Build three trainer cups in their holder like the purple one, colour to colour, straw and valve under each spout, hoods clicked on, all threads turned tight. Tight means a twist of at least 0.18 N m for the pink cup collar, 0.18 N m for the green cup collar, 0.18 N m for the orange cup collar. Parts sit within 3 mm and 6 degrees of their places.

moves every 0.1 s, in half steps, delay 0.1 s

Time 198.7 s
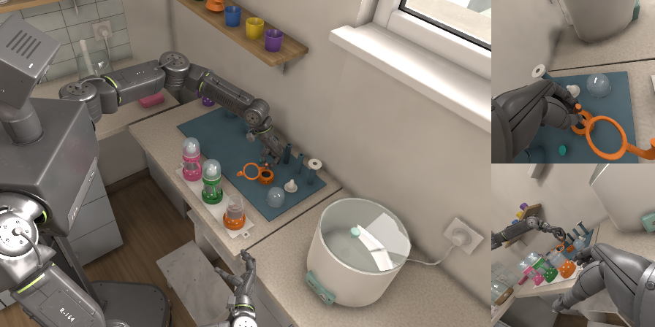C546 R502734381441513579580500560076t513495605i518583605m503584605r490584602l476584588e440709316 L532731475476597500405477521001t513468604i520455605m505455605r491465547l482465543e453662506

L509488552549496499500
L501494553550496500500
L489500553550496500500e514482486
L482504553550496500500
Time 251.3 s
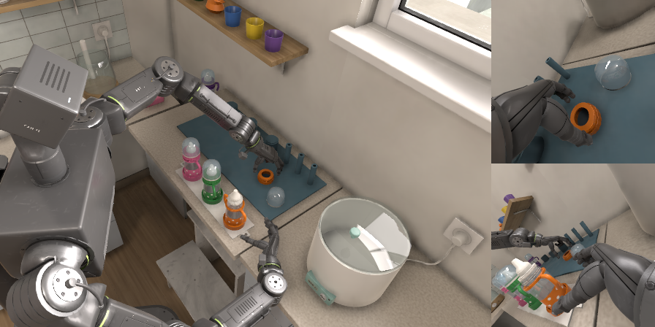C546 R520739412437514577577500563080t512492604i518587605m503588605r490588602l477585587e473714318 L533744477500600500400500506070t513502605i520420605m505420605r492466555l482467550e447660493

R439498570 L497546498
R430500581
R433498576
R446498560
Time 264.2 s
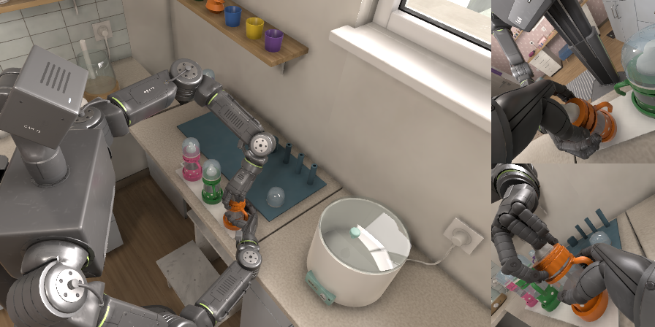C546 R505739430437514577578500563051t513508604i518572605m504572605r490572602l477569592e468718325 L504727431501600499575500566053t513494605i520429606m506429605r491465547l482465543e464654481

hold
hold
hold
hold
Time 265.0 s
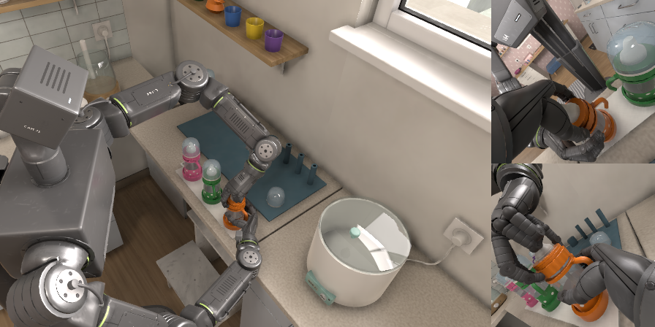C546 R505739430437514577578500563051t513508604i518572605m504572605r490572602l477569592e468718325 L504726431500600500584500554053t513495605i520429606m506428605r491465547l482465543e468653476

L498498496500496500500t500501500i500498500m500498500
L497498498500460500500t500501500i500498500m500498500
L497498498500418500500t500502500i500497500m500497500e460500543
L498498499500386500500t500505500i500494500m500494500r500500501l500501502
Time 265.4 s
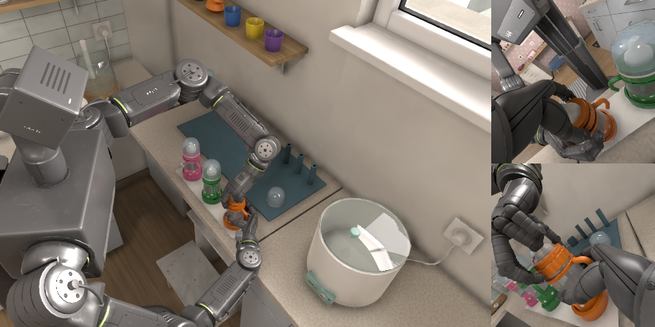C546 R505739430437514577577500563051t513508604i518572605m504572605r490572602l477569592e468718325 L504726430500600500578500563058t513497605i520427606m506426605r491465547l482465543e468652477

L497498501500374500500t500505500m500495500r500501505e420506570
L498498499500370500500t500503500r500501504l501502505
L497498498500370500500t499500500l500500503e415506559
L498498496500372500500t500499500r500501505l500500502e423502547
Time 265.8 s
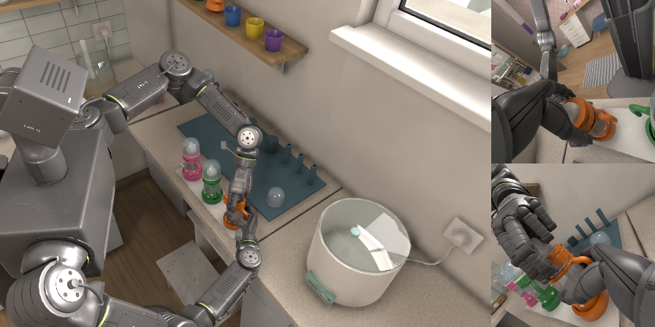C546 R505739430437514577577500563051t513508604i518572605m504572605r490572602l477569592e468718325 L504727431500600501516499599068t513502605i520421606m506421605r492466551l482467546e456652488

L498498496499376497500l500500501e431506539
L498496496499382497500l500500502e441510531
Rt503526496i499486499m499492499 L496496495497388498500e453526524
L497496493497388498500
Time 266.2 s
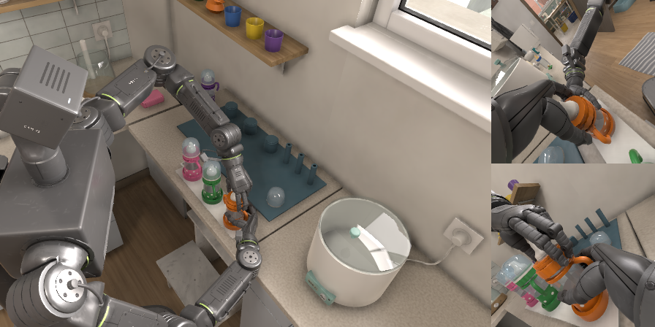C546 R505739430437514577577500563051t513508605i518572605m503572605r490572602l477569592e468718325 L504727431499600502440498580067t513501605i520421606m506421605r492467555l481466548e441653496

L499496494499384497500
L501496496501378496500l501501501
L503494495501374496500
L503494495502378494500e561528469
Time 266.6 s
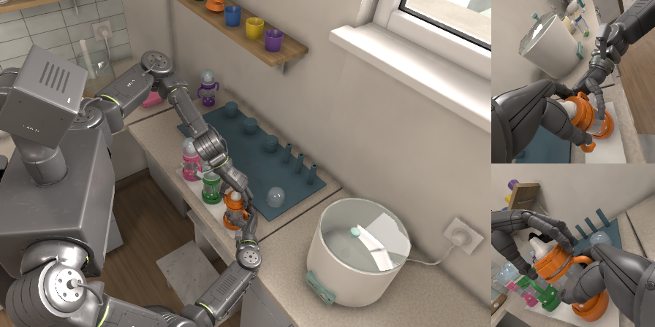C546 R505739430437514577577500563051t514508605i518572605m503572605r490572602l477569592e468718325 L503727431498600501405498532067t513501605i520421606m506421605r492467555l482467549e440658496

Rt500526495m501492499 L502494497502390494500e572520459
L499498494502402497500e588482450
L497500491500402500500e619404413
L499498494502390501500e639346369
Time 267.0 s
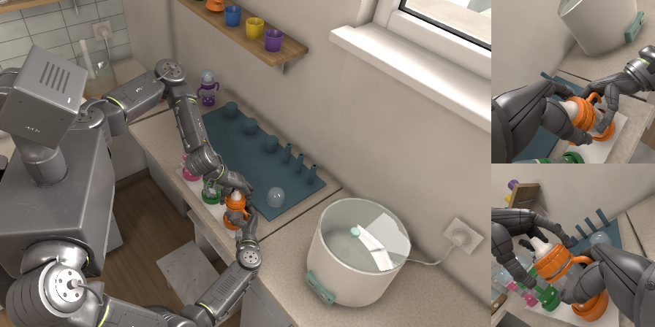C546 R505739430437514577577500563051t514508605i518572605m503572605r490572602l477569592e468718325 L504727430499600499405499469067t513501605i520421606m506421605r492467555l482467550e450661491

L502494504506378499500e629336341
L502492508507370500500e599372335
L501490506507392500500m499502500e562418373
L499492502506432499500m500501500e534458419
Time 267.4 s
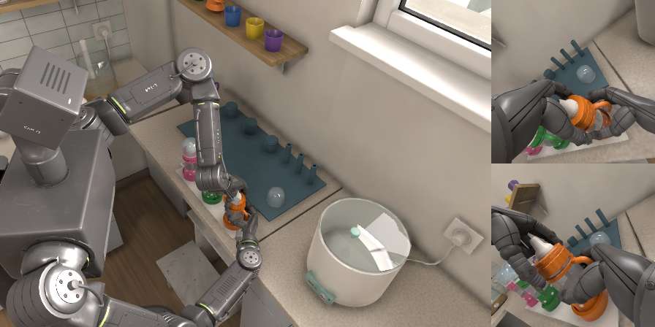C546 R505739430437513577577500563051t513508605i518572605m503572605r490572602l477569592e468718325 L504727430500600498447498415068t513501605i520421606m506420605r492467555l482467550e472638469

hold
hold
hold
hold
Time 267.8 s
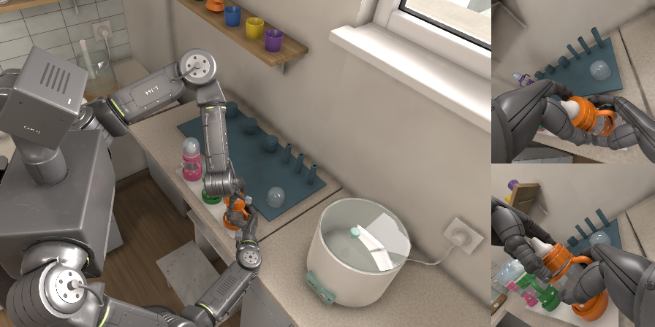C546 R505739430437514577577500563051t513508605i518572605m503572605r490572602l477569592e468718325 L504726430500600500466500406067t513501605i520421606m506421605r492467555l482467550e476632459

hold
Lt500498500i500502500m500503500e502496494
L498498499500502500500t500493500i500507500m500508500
Lt500489500i500511500m500512500e501490491
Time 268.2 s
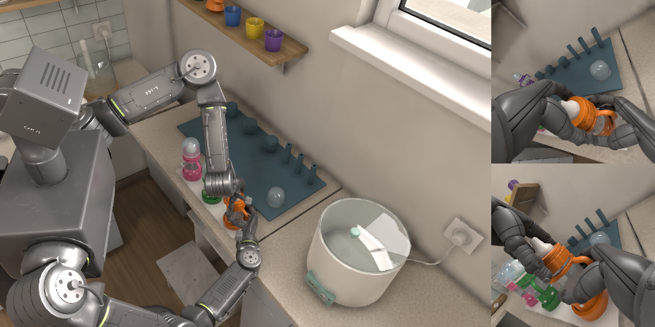C546 R505739430437514577577500563051t513508605i518572605m503572605r490572602l477569592e468718325 L504726430500600500466500406065t513500605i520422606m506423605r492467555l482467550e476632459

L498498499500508500500t500490500i500511500m500512500
L497498498500542500500t500498500i500499500m500501500
L496500499500582500500t500492500i499502500m500503499e476480530
L496500499500614500500t500482499i499507500m500507498r500500498l500500498e458490563
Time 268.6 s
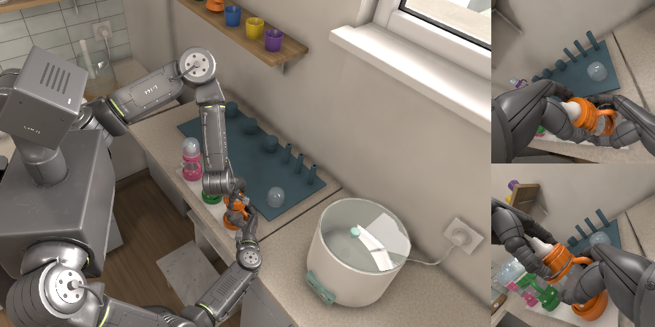C546 R505739429437514577578500563051t513508605i518572605m503572605r490572602l477569592e468718325 L504726430500600500454500411056t513495605i520427606m505427606r492467555l482467550e476630458

L494500501500626500500t501476497i499512499m500513497e437514602
L494498501500628500500r500500497l501500498e417542630
L496498502498628499500t501476497i499513499m500514498l501499498e398554636
L496498502498628499500r500500498e390556619
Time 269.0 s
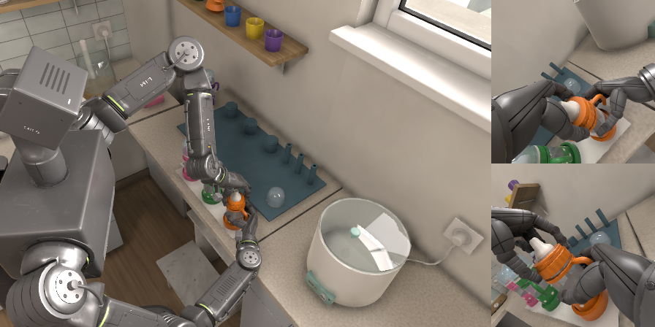C546 R505739430437514577577500563051t512508605i518572605m503572605r490572602l477569592e468718325 L504727430499600501406499465053t513493605i520427605m505428605r492467553l482467548e466631472

L496500502498626499500r500500498l500500498
L497500501498616499500r500500498l500500498
L497498501498604499500
L497498501497592501500r500500498l500500498
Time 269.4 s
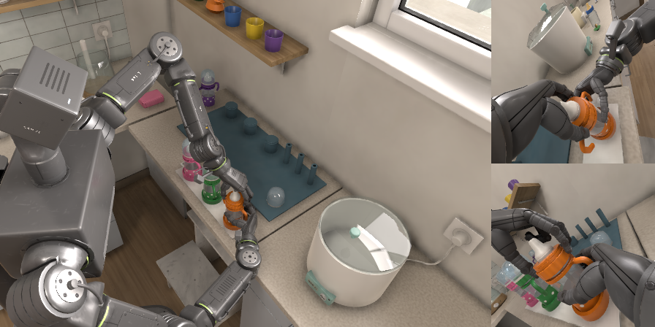C546 R504739430437514577578500563051t512508605i518572605m503572605r490572602l477569592e468719325 L504727431499600501407499536053t513493605i520427605m505428605r492467551l482466545e450639489

L500498500497582501500
L502498501498574499500e501512503
L503500499498570499500t500477496i499514499r500499499l500499499e499536509
L501500498500578500500e495570516
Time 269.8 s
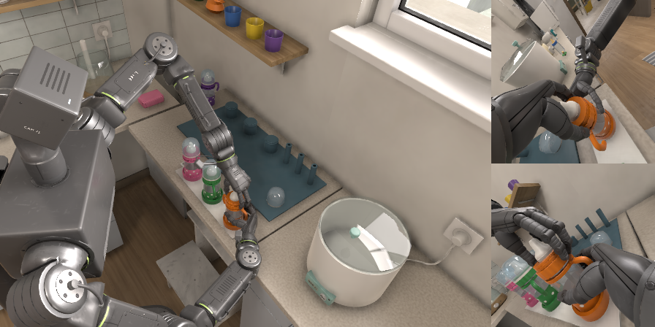C546 R505739430437514577578500563051t513508605i518572606m503572605r490572602l477569592e468719325 L504727431500600501434499575053t513493605i520427605m505427605r492467549l482467544e446641492

L498500499499598502500
L498498499496616502500
L499498497496626502500m500514497r500499499l500499500
L501498496496628502500e577530453
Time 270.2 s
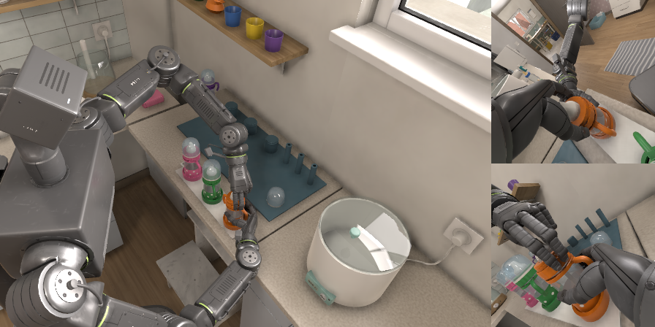C546 R505739430438514577578500563051t513508605i518572606m503572605r490572602l477569592e468719325 L504727431501600501486499599053t513492605i520427605m505427605r492466548l482466543e447652493

L501498496499628502500e590510437
L501498496499628502500
L501498496500628500500e590486418
L501498496502606501500r499499499e573476426
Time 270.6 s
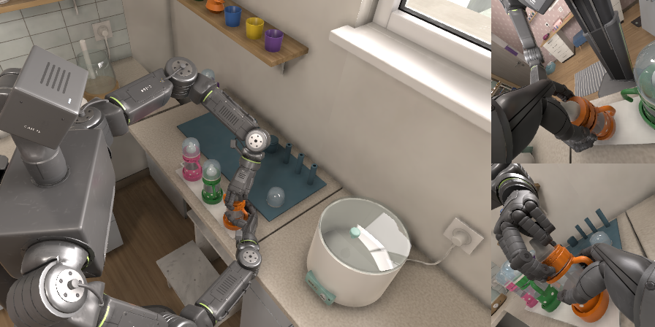C546 R505739430438514577578500563051t513508605i518572606m503572605r490572602l477569592e468718325 L505727431501600499558500582053t515493605i519427605m505428605r492465548l482465543e460655485

L499496497502566501500t494477496m501513498
Rt499526495i500486499m500492499 Lt489477496m502511498
Lt486476496
Lt485476496i502514499
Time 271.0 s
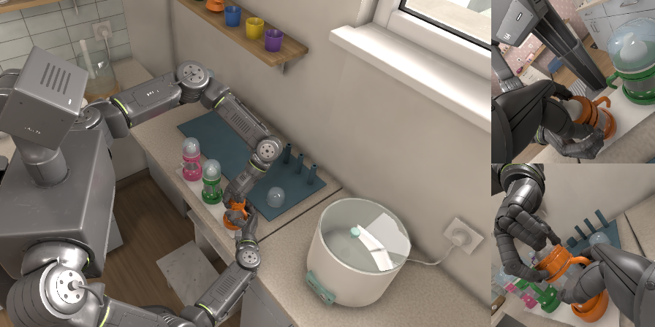C546 R505739430439514578579500562051t514508605i518572605m503572605r490572602l477569592e468719325 L505727431500600499583501555052t522493604i518427605m504430605r491464547l482465543e469652476

Lt483476495
Rt498513499i500493500m500496500r500498500 Lt494489499i501507500m501505499
Rt500501500i500500501m500500501r500500501 L497498498503506499500t501500500i499500500m500501500
Rt500499500i500501500m500501500r500501500l500501500 Lt502501500i500499500m500499500
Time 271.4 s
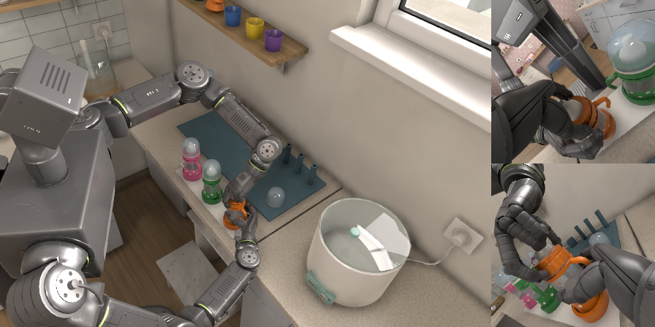C546 R505739430439514578579500562052t514508605i518573605m503572605r490572602l477569592e468719325 L505727431500600499583501555053t520493604i518426605m503429605r491464547l482465543e469652476

Rt500499500i500501500m500501500r500502500l500502500 Lt501502500i500499500m500499500
R497498498t500498500i500502500m500502500r500502499l500503500 L498500499t500501500i500498500m500498500
Rt500498500i500502500m500503500r500503500l500503500 Lt500502500i500497500m500497500
R505498489t500491500i500508500m500508500r500508500l500508498 L498486499500498500500t497508500i500492500m501491500r500500502l500502502e503486495
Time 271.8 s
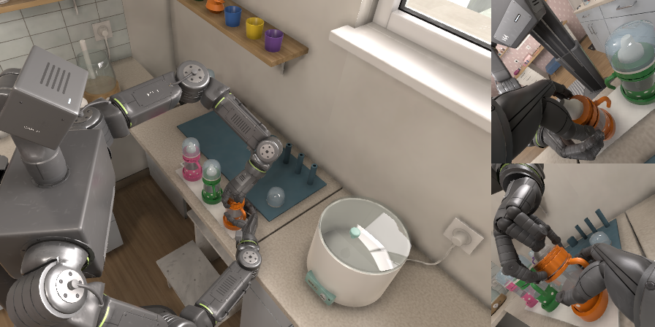C546 R505739430438514577578500563057t514505605i518576606m503575605r490574602l476572592e468719325 L505727431500600500585500553057t522495604i518424605m503428605r491464547l482465543e469652475

R518496473t499489500i500508500m500510500r500509500l500511496 L498460499500494500500t494507500i501493500r500501503l500501502e498470499
R536494449i500507500m500507500 L504436501500482500500t493505500i502497500m502495500r500501506l501502505e488456507
R552494429i500502500r500504500 L511424505500470500500t494501500i502502500r500501505l501501503e481458514
R562494414t499500500 L526430512500458500500i501502500e480470516
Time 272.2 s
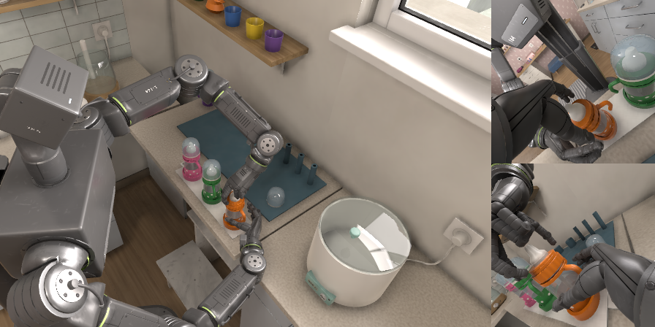C546 R509738425437514577577500563077t513494605i518585606m503584605r490583602l476583588e469718323 L505720431500600500581500558071t516502605i519418605m505420605r491465551l482467546e468648476

R563492408t500501500 L541444522500452500500t498500500l500500501e485482512
R550490406 L554466531500450500500r500500502l500500501e494496506
R526490407500502500500 L561490535500450500500t499500500e503510499
R491490408 L561514535500450500500l500500501e508520496
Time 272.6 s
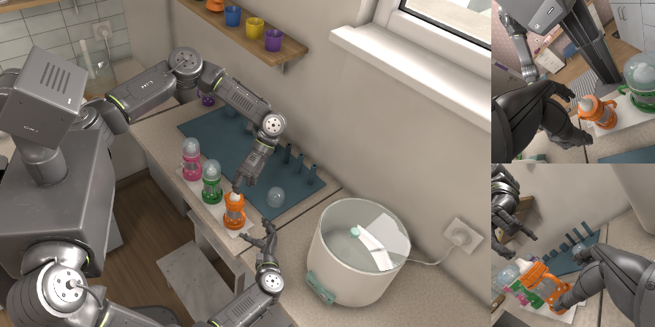C546 R519737410438514577578500563076t513495605i518584606m503584605r490584602l476584588e473715317 L513712436500600500562500578070t513502605i520419605m505420605r491466554l482467548e465643478

R456490406500504500500 L557532533500450500500l500500501
R433488405501504498500 L556542532501452498500
R420486407501504498500e435502388 L553548532501452498500l501500501e511548495
R422488415e437494399 L553550532501450498500e511550495
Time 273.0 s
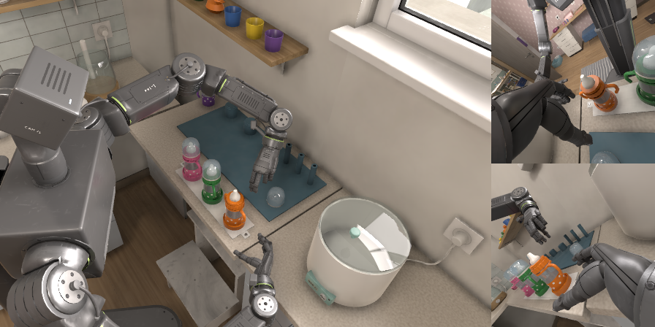C546 R511736392440515579580500560076t513495605i518584606m503584605r490584602l476584588e464717295 L524718443499600500534501594070t513502605i520419605m505420605r491466555l482467549e467649478

R430490428502502501500 L553554532501450498500e508554496
R449494447 L554554531501450498500e509556489
R469494470 L552554530501450498500
L548556529501452498500
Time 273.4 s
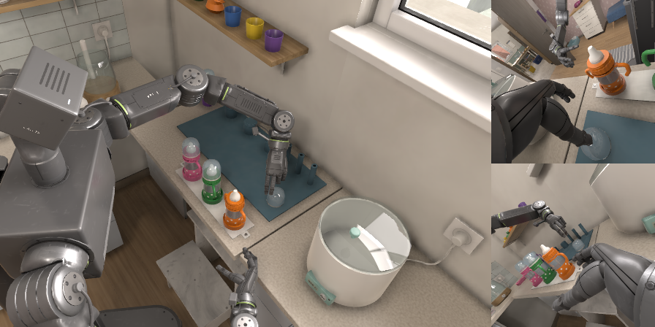C546 R502734382441515580581500559076t513495605i518584606m503584605r490584602l476584588e457715284 L532725447499600499508501600070t513502605i520419605m505420605r491466555l482467550e468656477

L541560525501452498500e503552488
L528554519501462498500e499546490
L513534509501476498500e498532496
hold
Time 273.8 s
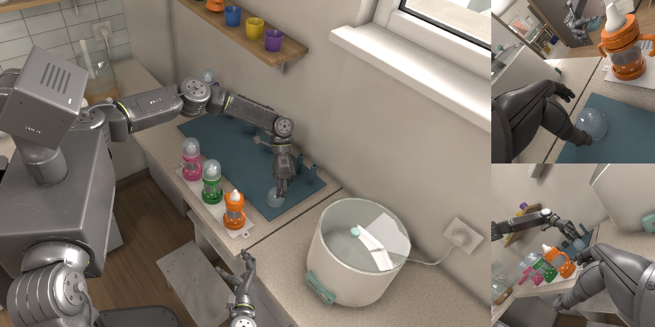C546 R502734381441514580580500560076t513495605i518584606m503584605r490584602l476584588e456715283 L539735452499600499482500598070t513502605i520419605m505420605r491466555l482467550e469665475

hold
hold
R498500499 L498500499501500498500
L498500499
hold
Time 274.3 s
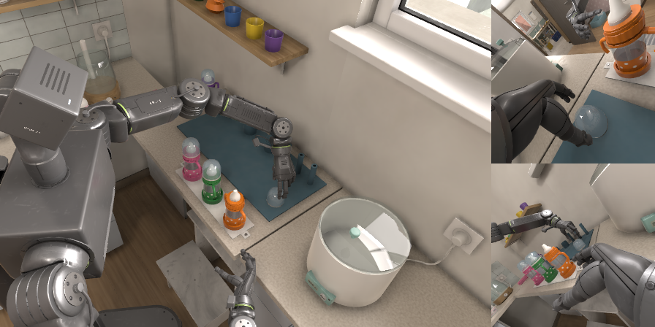C546 R502734381441514579580500560076t513495605i518584606m503584605r490584602l476584588e456715283 L540736452500600500480500598070t513502605i520419605m505420605r491466555l482467550e469666475

L497498498
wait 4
L498526499
L497552501
L497570501
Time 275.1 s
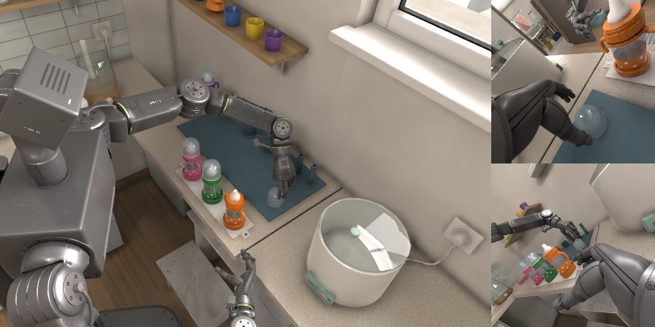C546 R502734381441514579580500560076t513495605i518584606m503584605r490584602l476584588e456715283 L540738452500600500480500598070t513502605i520419605m505420605r491466555l482467550e469669474

R499500502 L497564501
L496542499
L496520499
hold
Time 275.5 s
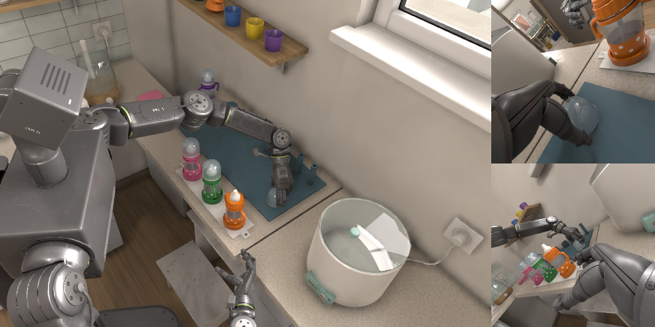C546 R502734382441514579580500560076t513495605i518584606m503584605r490584602l476584588e456715283 L540748452500600500480500598070t513502605i520419605m505420605r491466555l482467550e470674471

R497498498
L497498498
hold
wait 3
L497498501
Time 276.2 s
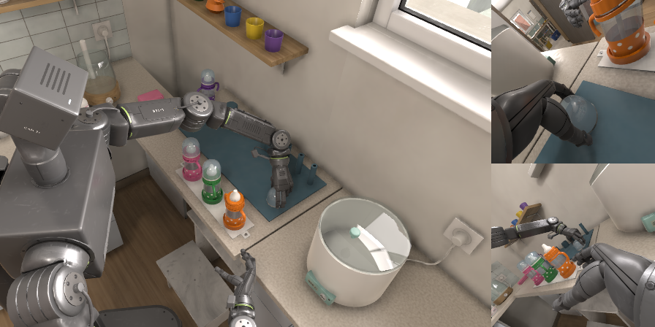C546 R502734381441514579580500560076t513495605i518584606m503584605r490584602l476584588e456715283 L540749452500600500480500598070t513502605i520419605m505420605r491466555l482467550e470675471

L497496501
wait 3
L496498499500498500500t500498500i500503500m500503500
Lt500492500i500509500m500509500
Lt500488500i500513500m500513500
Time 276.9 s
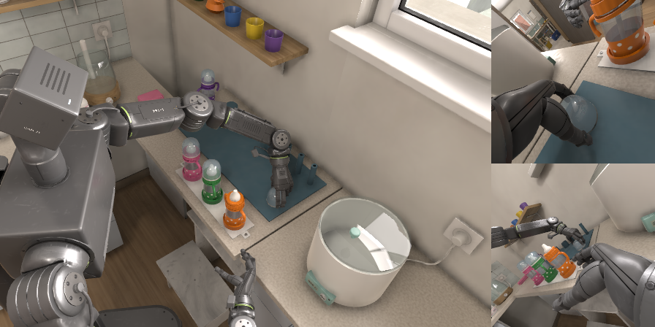C546 R502734381441514579580500560076t513495605i518584606m503584605r490584602l476584588e456715283 L540748452500600500480500598069t513502605i520420605m505420605r491466555l482467550e470675471

Lt500489500i500512500m500512500
Lt500501500i500505501m500506501
L497494498t500488500i500503500m500503500l500500499
L495474497t501475497i499508499m500507498r500500498l500500498
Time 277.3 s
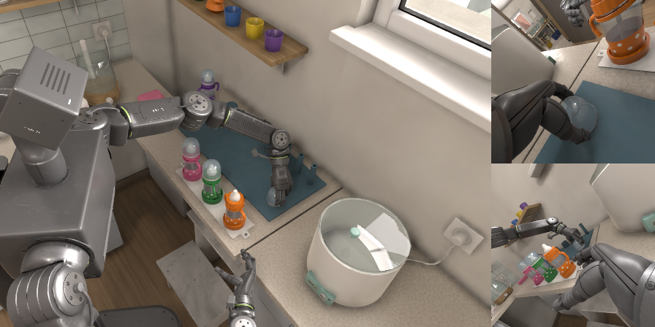C546 R502734381441514579580500560076t513495605i518584606m503584605r490584602l476584588e456715283 L540748453500600500479500598055t513498605i520430606m505430606r491466555l482467550e470674471

L490448493t502465494i499512498m500511497
L474422485t502469495i499514499m500513497r500500498l501500498
L454406475t502469494i499518498m499517496r500500498l501500498
L436398463m499518496r500500498
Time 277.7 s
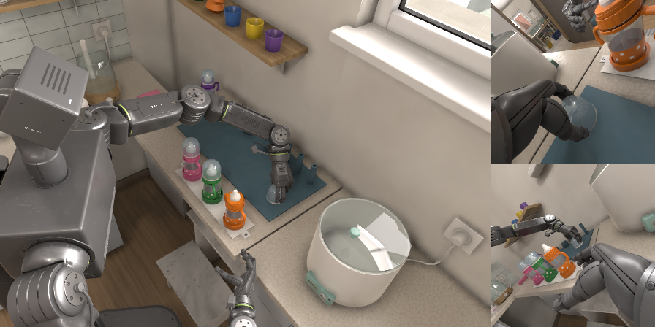C546 R502734381441514579580500560076t513495605i518584606m503584605r490584602l476584588e456715283 L538742452500600500479500598051t513492605i520429605m506429605r491466553l482467548e468670476

L426396456r500500498l500500498
L422396451t503469493m500516496r500500498l500500498
L420398450e444442542
L419400449r500500498l500499498e445446536
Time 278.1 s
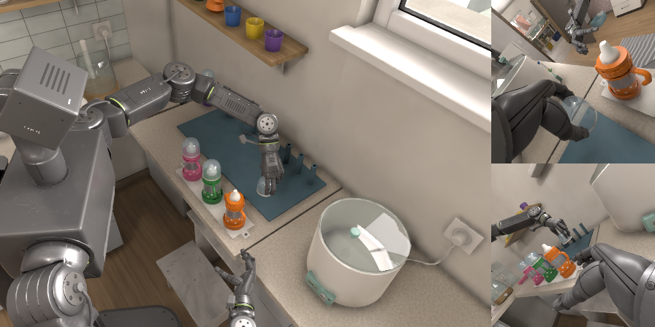C546 R502734381441514579580500560076t513495605i518584606m503584605r490584602l476584588e456715283 L527725445501600501479499598050t512492605i520431606m505430605r491466551l482467545e457658487

L416404449e450454529
L418424450499502502500e453466524
L423448454r500499498l500499499
L437482461
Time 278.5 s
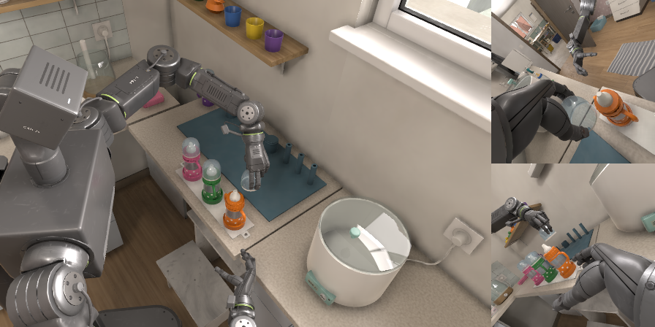C546 R502734381441514579580500560076t513495605i518584606m503584605r490584602l476584588e456715283 L514709436501600501479500598049t513492605i521430606m506430605r492466549l482466544e447650493

L452510471
L472540481
L485556490
L493546496
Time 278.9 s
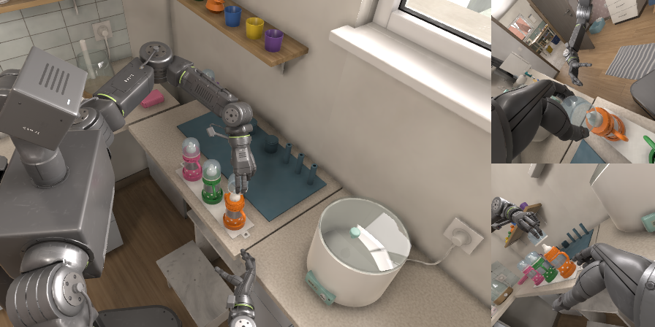C546 R502734381441514579580500560076t513495605i518584606m503584605r490584602l476584588e456715283 L505709431501600500480500598049t513492605i521430606m506430605r492465548l482465543e443650495

hold
hold
hold
hold
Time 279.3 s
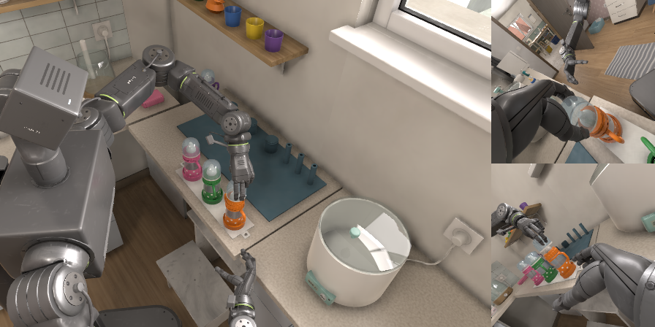C546 R502734382441514579580500560076t513495605i518584606m503584605r490584602l476584588e456715283 L505715430500600500480500598051t513494604i521430606m505430605r492465548l482465543e444652495

L493512500498500499500
L490524501497500498500t504467493i497516497r500499499
L490532501
L493530500
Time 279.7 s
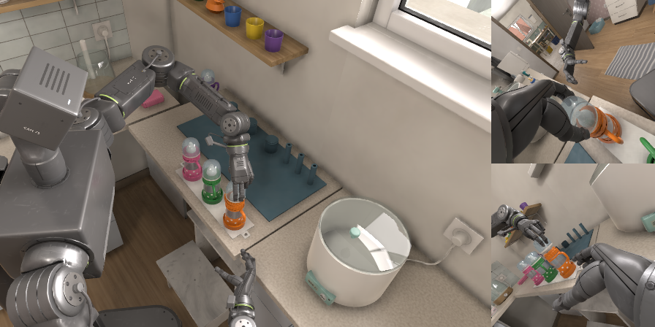C546 R502734381441514579580500560076t513495605i518584606m503584605r490584602l476584588e456715283 L504716430501600499480501598052t513494604i521430605m505430605r492465547l482465543e443653495

L498526499
L498526499e511504495
L498526499
L497530501t501467493i499516498m500515497
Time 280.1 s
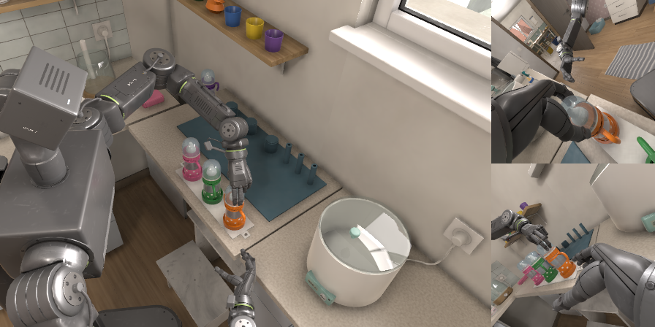C546 R502734381441514580580500560076t513495605i518584606m503584605r490584602l476584588e456715283 L504721430501600499480502598052t515495604i519430605m505430605r492464547l482465543e444654495

L497530501
hold
L496526502
L496524502
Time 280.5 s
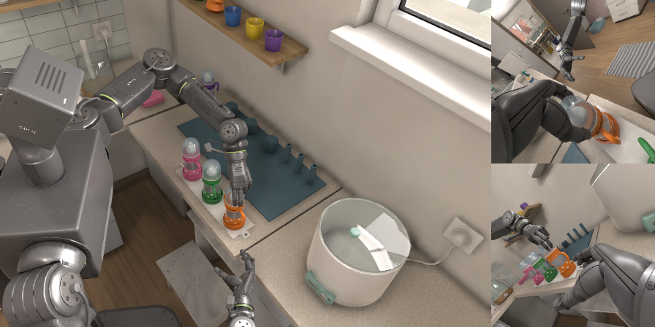C546 R501734381441514580580500560076t513495605i518584606m503584605r490584602l476584588e456715283 L504722430502600499479502598052t515495604i519431605m505431604r492464547l482465543e444654494

L496514502
L496504502
L496494502
L496488502
L497488501
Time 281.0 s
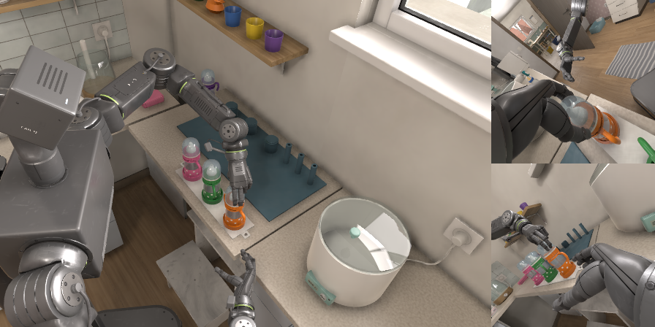C546 R502734381441514580580500560076t513495605i518584606m503584605r490584602l476584588e456715283 L504721430501600499479502598053t515495604i519430605m505430605r492464547l482465543e444654495

L496488499
L497492498
hold
hold
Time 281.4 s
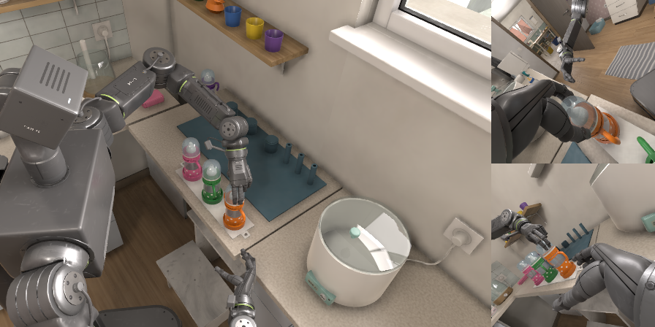C546 R502734382441514579580500560076t513495605i518584606m503584605r490584602l476584588e456715283 L503720430501600499480502598053t515495604i520430605m505430605r492464547l482465543e443654495

hold
hold
hold
L499500497501494503500
L502502497499490504500
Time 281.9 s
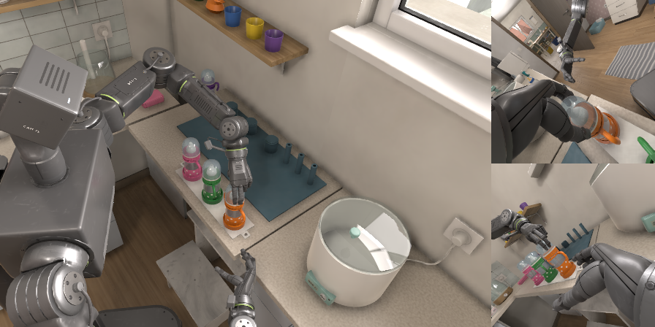C546 R502734382441514579580500560076t513495605i518584606m503584605r490584602l476584588e456715283 L504720430501600499480502598053t515495604i520430605m505430605r492464547l482465543e443654495

L502504497
L501504498499494502500
L498502499
hold
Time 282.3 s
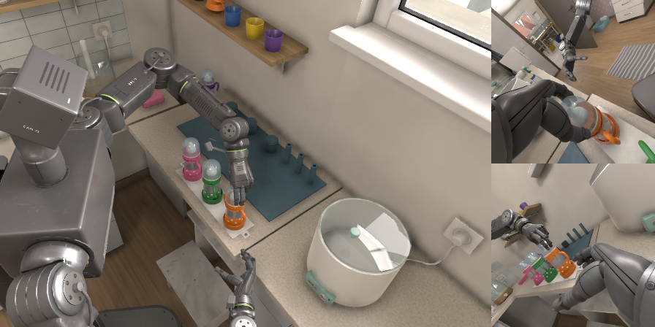C546 R502734381441514579580500560076t513495605i518584606m503584605r490584602l476584588e456715283 L504721430499600498475502597053t515495604i520430605m505430605r492464547l482465543e444654495

hold
Lt500474497i499513499m500512498
L498498499501502498500t500491500i500504500m500504500
Lt500501500i500499500m500499500
Lt500501500i500499500m500499500
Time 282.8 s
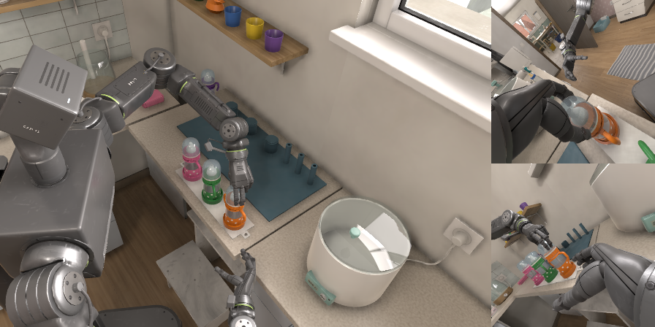C546 R502734381441514579580500560076t513495605i518584606m503584605r490584602l476584588e456715283 L504721430500600498475502597054t514496604i520430605m505430605r492464547l482465543e444654495

Lt500501500i500498500m500498500
L497496498t500501500i500498500m500498500
L497478498t500505500i500494500m500494500r500501501l500500501
L493456496t499508500i500490500m500490500l501502502
L485434490t499509500i500490501m500487500r500501505l500502504e488476504
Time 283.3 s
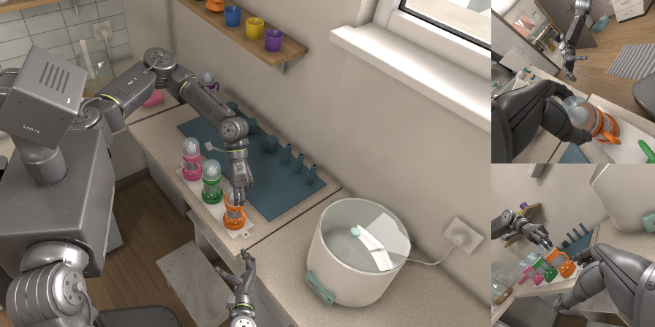C546 R502734382441514579580500560076t513495605i518584606m503584605r490584602l476584588e456715283 L504719430500600498476502597064t514501604i520425605m505425605r492465547l482465543e443653495

L470424480t499506500i500493500m501491500r500501504l500501503e482468505
L451420465t499502500i500496500l500500502
L435422453r500502503l500500501
L430430449499498502500r500501503l500500501
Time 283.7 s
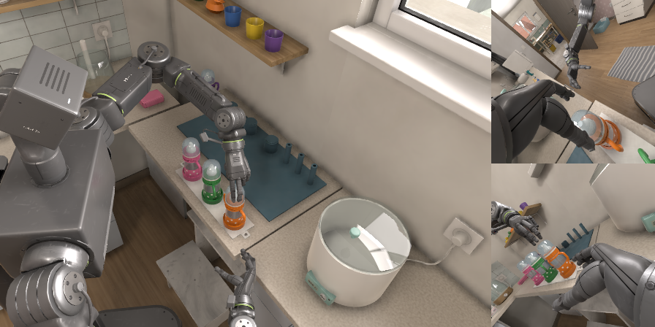C546 R502734382441514579580500560076t513495605i518584606m503584605r490584602l476584588e456715283 L500708427500600499475501597080t513508604i520416606m505414605r492466551l482467547e440649496

L434440451l500500501
L444460461l501500501
L454480467r500499501l501500501
L471496478l500500501
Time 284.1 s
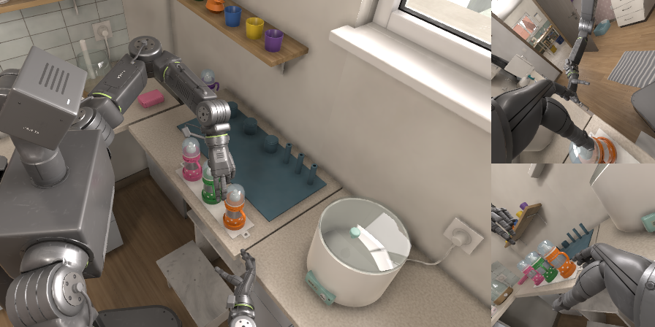C546 R502734381441514579580500560076t513495605i518584606m503584605r490584602l476584588e456715283 L489697419500600498474502597081t513507604i520414605m506414605r492467554l482467548e436646497

Ll500500501
Lr500500501l500500502
hold
hold
